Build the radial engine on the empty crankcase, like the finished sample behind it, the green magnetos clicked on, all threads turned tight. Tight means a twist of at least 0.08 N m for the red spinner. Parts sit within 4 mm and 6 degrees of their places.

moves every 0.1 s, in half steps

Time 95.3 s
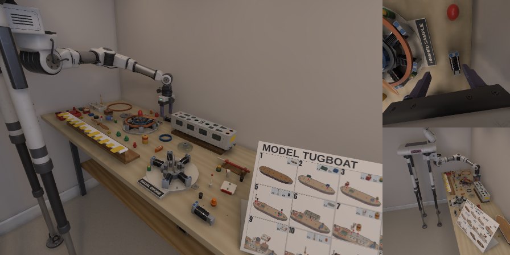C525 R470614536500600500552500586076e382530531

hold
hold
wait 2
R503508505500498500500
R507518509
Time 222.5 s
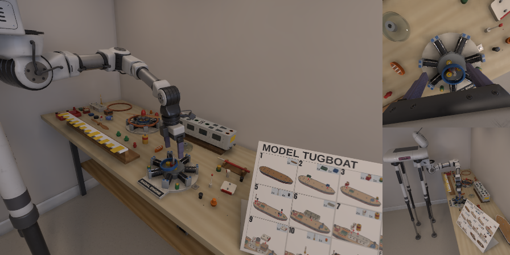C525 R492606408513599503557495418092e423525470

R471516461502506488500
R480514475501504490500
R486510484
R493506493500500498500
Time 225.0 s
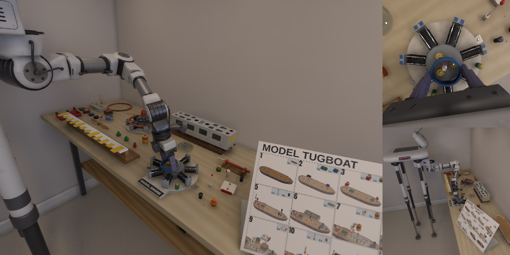C525 R489616402521598505554493416071e426531468

hold
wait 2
R500494500499500504500
R502488502499500508500
R507484505498500516500
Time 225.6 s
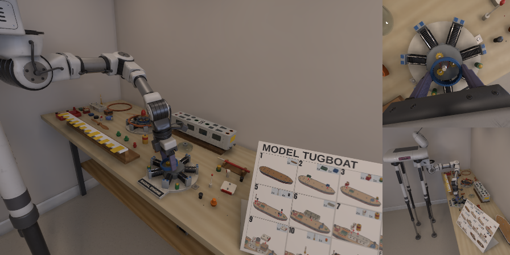C525 R490615402519598505554494416071e426530468

R513484508495500521500
R517488509494500523500
R515494508495500519500
R511496506498500514500
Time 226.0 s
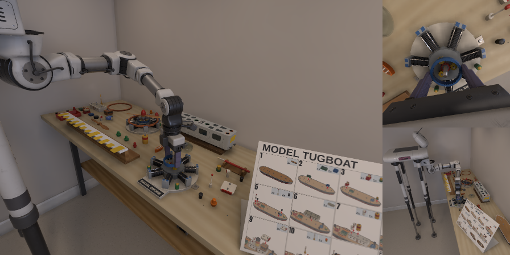C525 R493612404503600501555499416071e430529466

R506498503
hold
hold
R502502502
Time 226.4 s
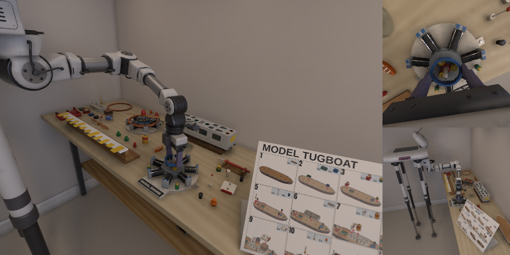C525 R493612404500600501555501416071e431529465

R502504502500500502500
R502506502501500504500
R502508502
R500510500
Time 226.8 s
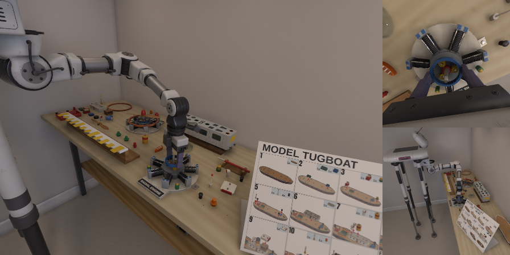C525 R494614405498600502555502416071e432529464

R500512500
R500512500
R500512500
R500512500
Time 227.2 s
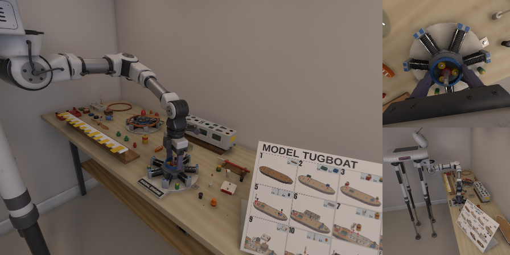C525 R494616405498600502555502416071e432531464

R500512500
R500512500
hold
hold
hold
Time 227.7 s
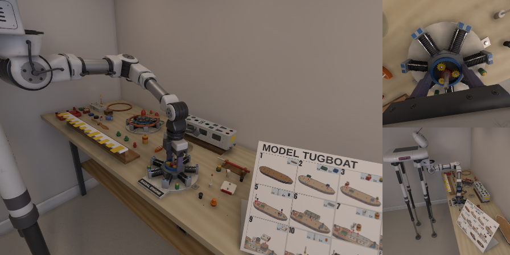C525 R494618404499600502555502416071e432532464

hold
hold
R500502498
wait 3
R498502500500500500510
R498502500500500500509
hold
R500502500
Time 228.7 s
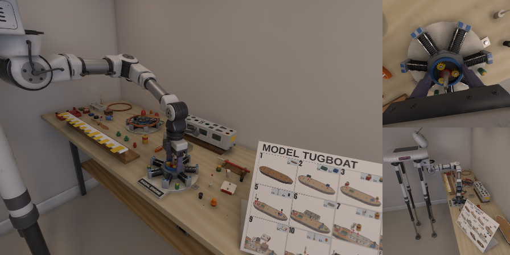C525 R493618404499600502555502416073e432532464

hold
hold
R502492500
R502478502500498500500
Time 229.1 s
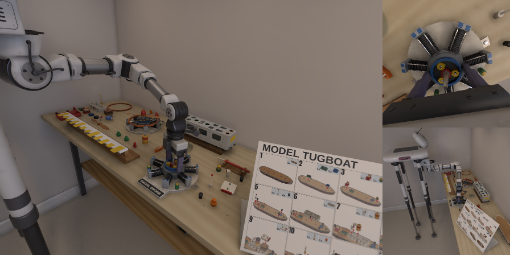C525 R494618404499600502555502416080e432532464

R504462511500488500470
R511448524500474500500e487482508
R519452537500462500500
R522470544498454500500
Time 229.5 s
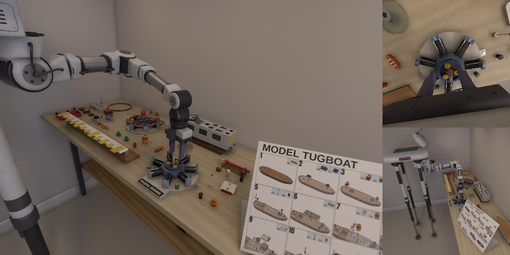C525 R496607410499600501571502430050e430528466

R524488544498452498500
R525498546500450498500
R522500540500456500500
R516500531500468500500
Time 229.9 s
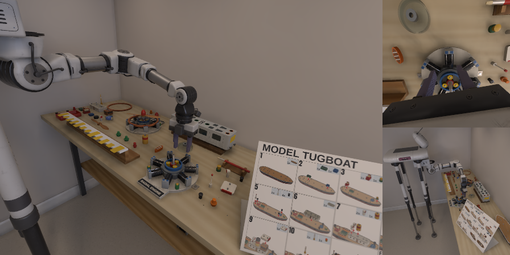C525 R501607419499600500591501458050e427527467

R507500517500482498500
R503500507500492498500
R500500502500498500500
R500500500
hold
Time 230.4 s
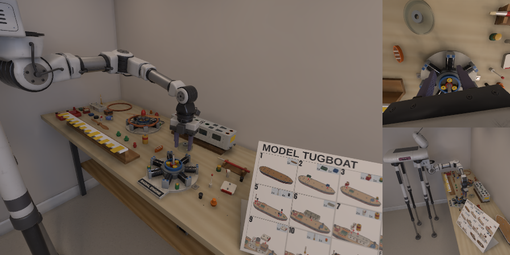C525 R502607421500600500593500463050e427528468

B503502500
B513509500
B526518500
B538525501
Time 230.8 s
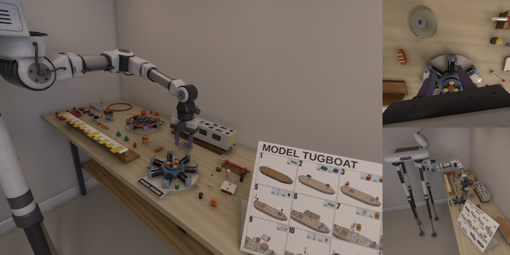C525 R502606424500600501593500463050e427527474

B545530501
B547531501
B543529500
B534523500
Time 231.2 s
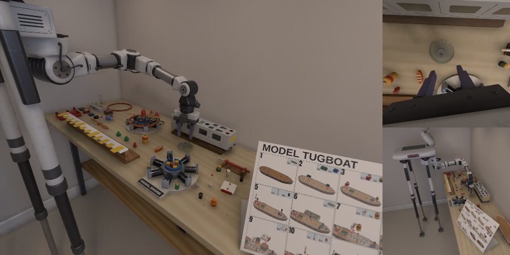C525 R503607450500600500593500463050e428528497

R500500498 B522515500
hold
hold
hold
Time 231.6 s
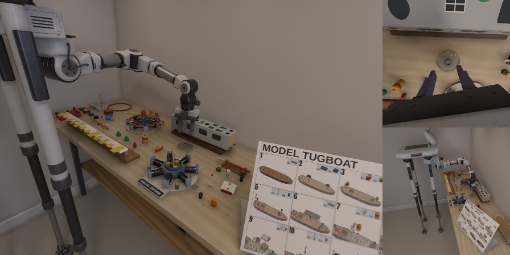C525 R503607458500600500593500463050e428528504

hold
hold
hold
hold
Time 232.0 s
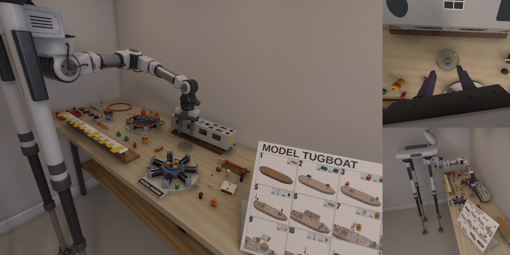C525 R503607457500600500593500463050e428528503

R503514496
R507530497
R507536497
R502530498
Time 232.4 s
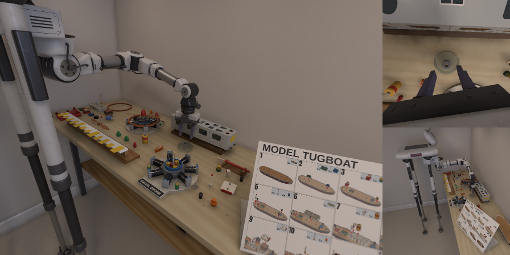C525 R504611456500600500593500463050e430530503

R500524498
R500518500
R500510500
hold
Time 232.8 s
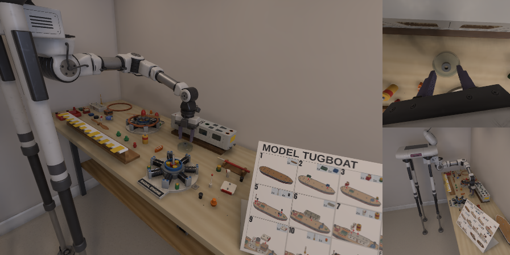C525 R504616456500600500593500463050e430532502

hold
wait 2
R500512502
R500522502498500500500
R500530500
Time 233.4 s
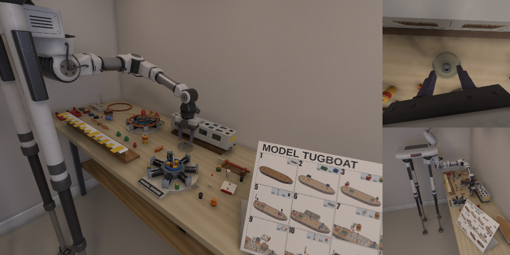C525 R504618456500600500593500463050e430534502

R500530498
R500522498
R500512500
R500506500
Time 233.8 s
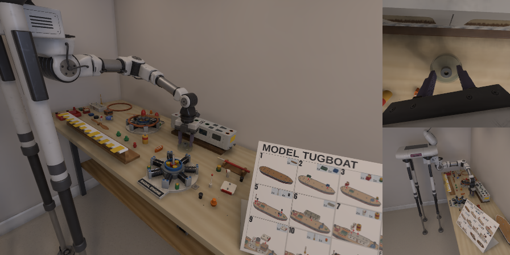C525 R504622456500600500593500463050e431536502

R500502500
hold
hold
R500500500500500500466
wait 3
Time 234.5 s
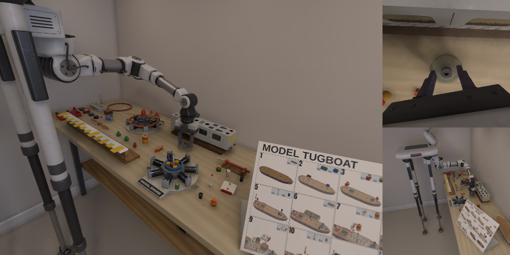C525 R504623456500600500593500463050e431536502

hold
hold
hold
hold
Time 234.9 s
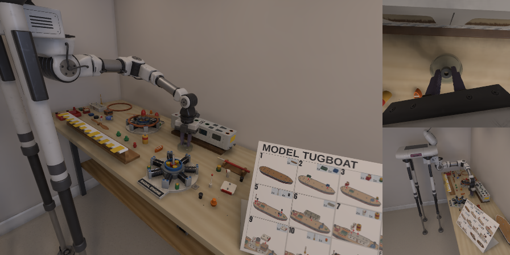C525 R504623456500600500593500463025e431536502

R500492500
R500476500
R500456500
R500436502
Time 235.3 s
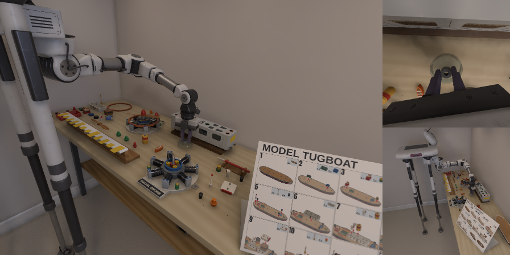C525 R504616456500600500593500463025e430534502

R500434500
R500448500
R498470500
R500488500
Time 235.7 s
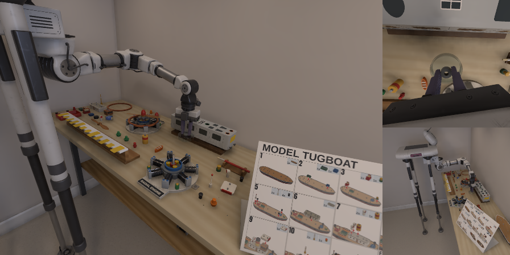C525 R504607456500600500593500463025e429528503

hold
hold
hold
hold
R498486498
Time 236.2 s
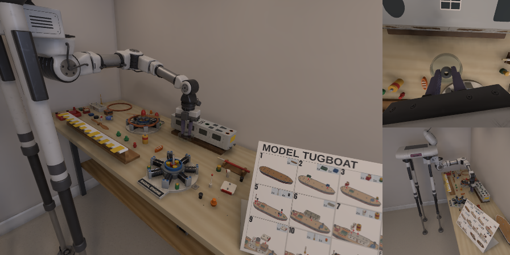C525 R504607456500600500593500463025e429528503

R497468493500502500500
R493450477500504500500
R489442454500508500500
R483454423500512500500
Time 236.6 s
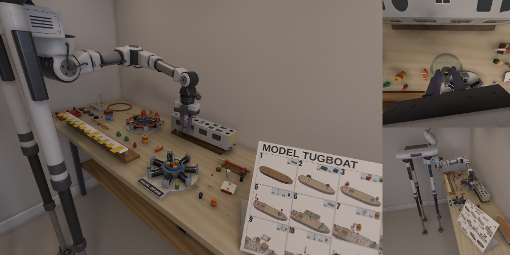C525 R503596449500600500591499459025e429523502

R478474402502514500500
R478490391502516500500
R476496389500516500500
R476500389498516500500
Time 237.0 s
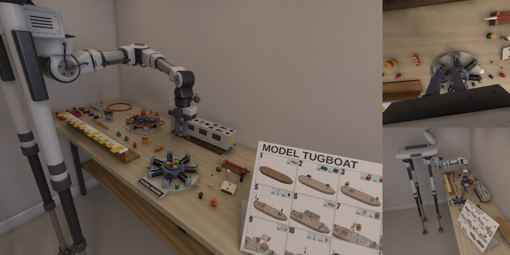C525 R498594426500600500586500449025e439520495

R476500391500516500500
R477502397500514502500
R481508410500512502500
R488524446498508500500
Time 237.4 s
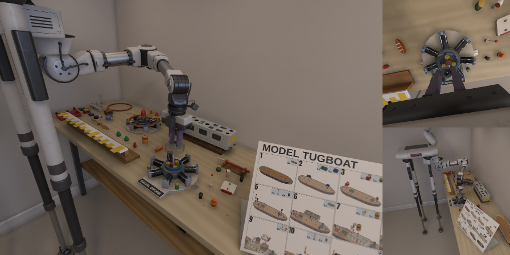C525 R494595405500600501580500441024e450520485

R495536479
R499534496
R500522500
hold
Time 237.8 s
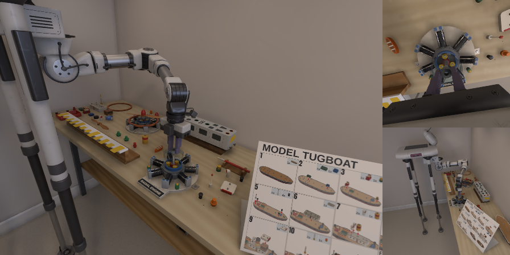C525 R493601404500600500580500440024e452524483

hold
R500500500
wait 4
R500504500
R502510500
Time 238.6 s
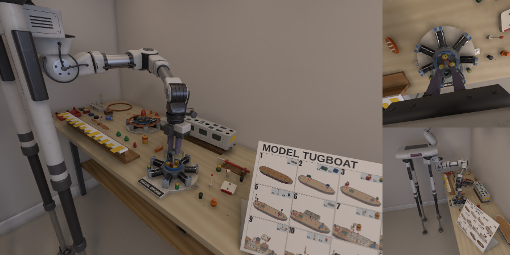C525 R493602404500600500580500440024e452524483

R502512500
R500512500
R500512500
R500512500
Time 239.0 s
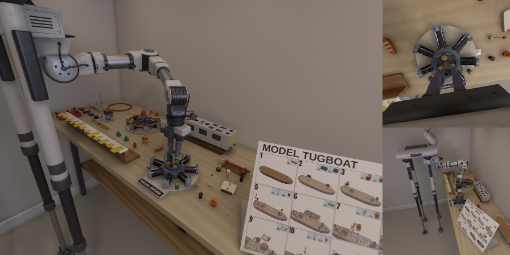C525 R494604404500600500580500440024e453525483

R500510500
R500510500500500498500
R500512500
R500512500e500516502
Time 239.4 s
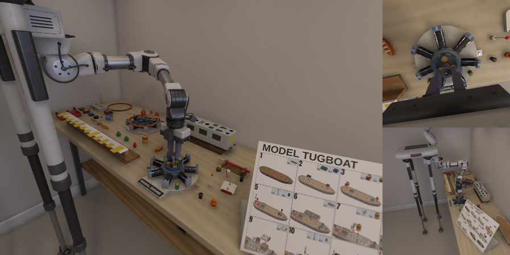C525 R494607404501600500580499440024e453527483

R500510500498500498500e497514504
R502510500499500496500
R502510500
R502510500
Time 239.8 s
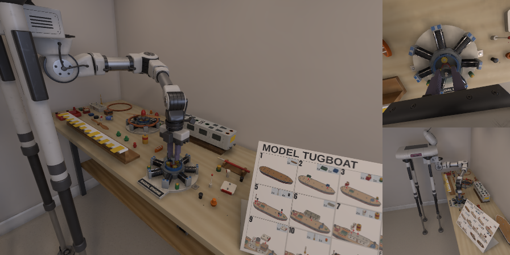C525 R494609404503600499580498440024e452529483

R502512500
R500512500500500502500
R500510500501500504500
R500510500501500504500
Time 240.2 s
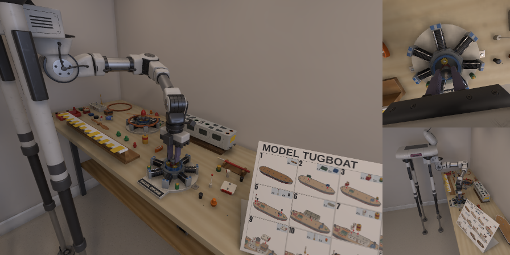C525 R494611404502600499580498440024e453530483

R500510500
R500508500
hold
hold
R500502500500500500510
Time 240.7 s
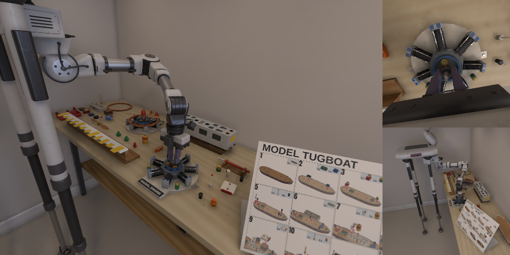C525 R494613404500600500580500440024e453531482

hold
hold
hold
R500492500
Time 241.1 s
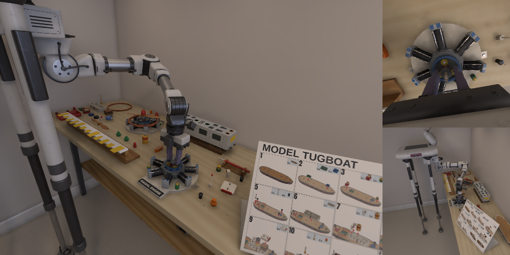C525 R494613404500600500580500440034e453531482

R500476500
R498454502
R495432505500498500500
R479436531500488500497
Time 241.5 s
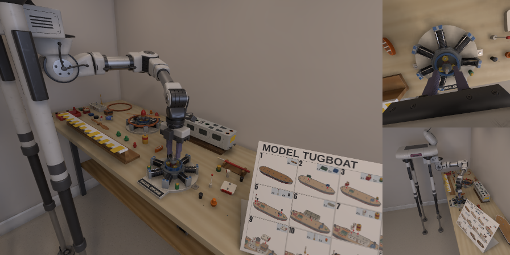C525 R493604405500600500580500440034e452526484

R453462570500472500500
R433486597500462500500
R426498604500458502500
R426500604502458502500
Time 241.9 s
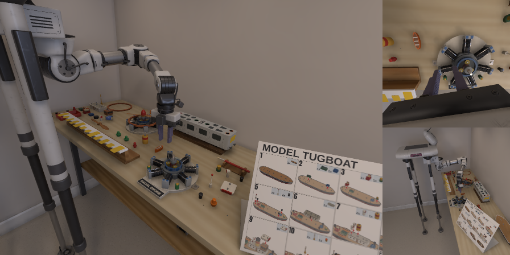C525 R483599420501600500591499458031e435521499

R426502604502458502500
R425502606500458500500
R427502606500458500500
R428500604500458502500
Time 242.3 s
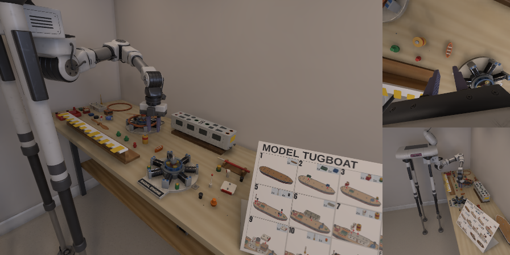C525 R465599445501600500600499492031e407517511

R428500604502458502500
R428500604502458502500e353490512
R428500604500458500500
R428500604500458500500
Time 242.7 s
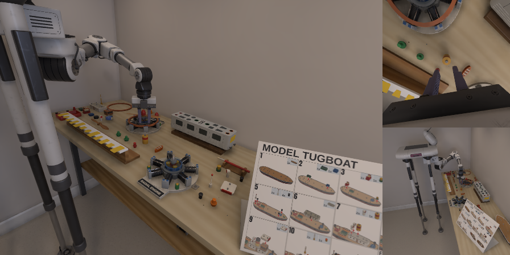C525 R451599464500600500598500519031e375515514

R428500604502458500500
R428500604502458502500
R428500604500458502500
R428500604500458500500
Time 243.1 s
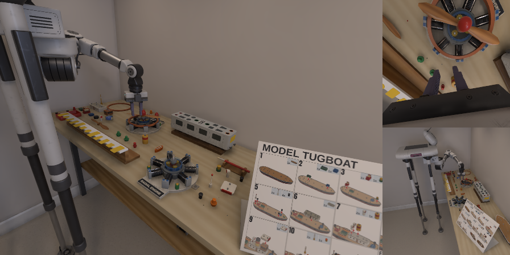C525 R433599489500600500585500552031e348513507

R428500604500458500500
R428500604500458500500
R430500605502458500500
R430500605502458502500
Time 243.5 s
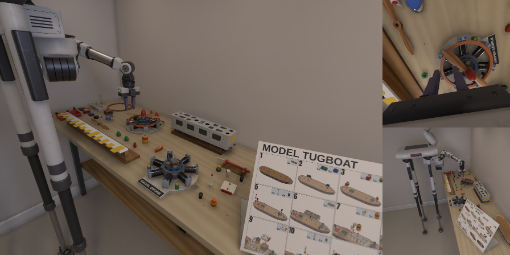C525 R417599512500600500565500576031e332512497

R427500606500458502500
R427500606500458500500
R428500604502458500500
R428500604502458500500
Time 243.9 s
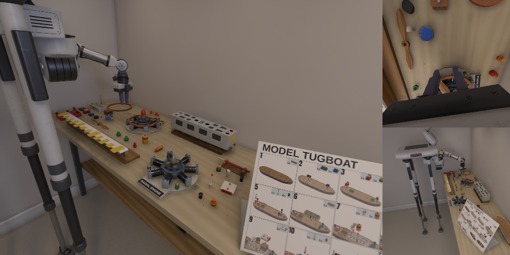C525 R403599531500600500542500591031e325513492

R429500607500458500500
R429500607500458500500
R430500605500458500500
R430512603502458500500
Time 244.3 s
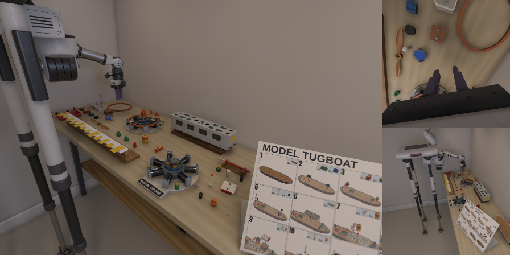C525 R385599556500600499508501600031e325516493

R435532597502460500500
R450556575502470500500
R476576541502486500500
R492580513502496502500
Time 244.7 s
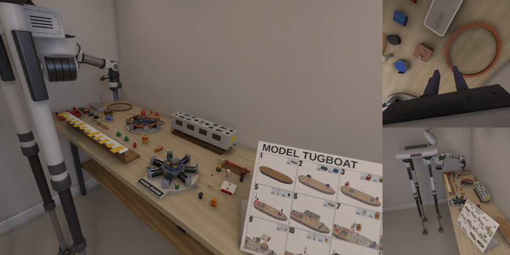C525 R374609572500600500486500599031e329525497

R502566502
R502546500500500500500
R502530500
R500516498
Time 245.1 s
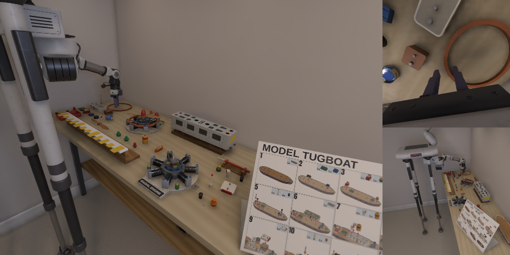C525 R374620572500600500486500599031e330531499

hold
hold
R502500500
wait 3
R500510502
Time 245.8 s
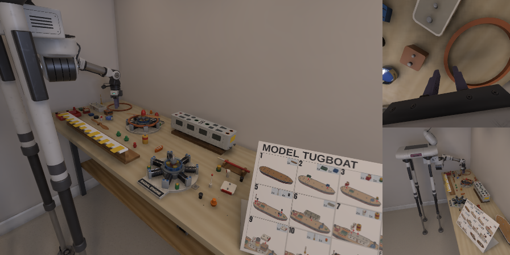C525 R375621572500600500486500599031e331531499

R500522502502500500500
R500530502
R500530500
R500522500
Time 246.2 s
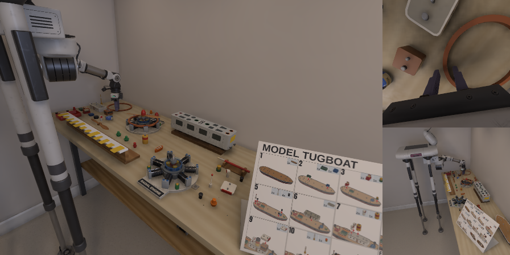C525 R375625572500600501486499599031e331534499

R500512500
R500506500
hold
hold
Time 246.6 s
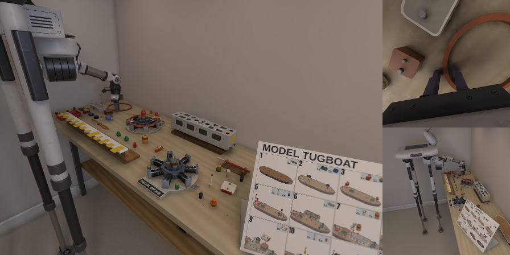C525 R374628572500600501486499599031e332535499

hold
R500498500500500498469
hold
R500500500
hold
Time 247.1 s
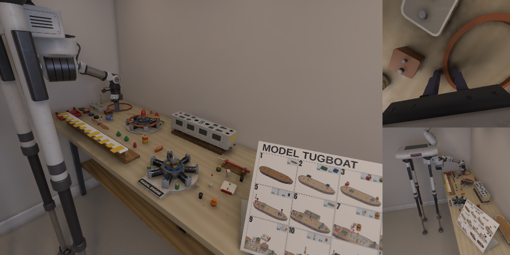C525 R374628572501600501486499599031e331535499

hold
hold
hold
hold
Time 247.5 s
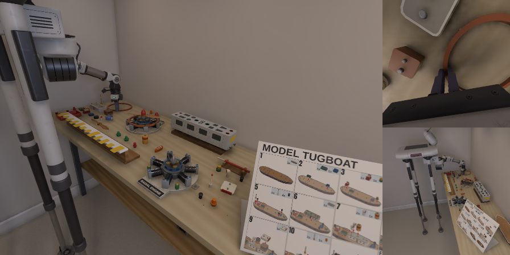C525 R374628572501600501486499599009e331535499

R500492500
R500476500
R500456500
R500436500
